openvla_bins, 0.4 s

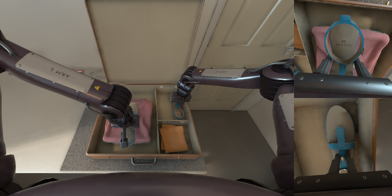R 209 43 763, 0 53 85, 100 0 0, 16. L -87 139 554, 0 41 91, -100 0 0, 58. Base. Head 0 52. Camera 689, 0 -62 -79

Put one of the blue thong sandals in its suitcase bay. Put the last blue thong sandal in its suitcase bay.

128 130 132 128 128 128 25 128 128 128 128 128 128 119 128 128 128 128 128
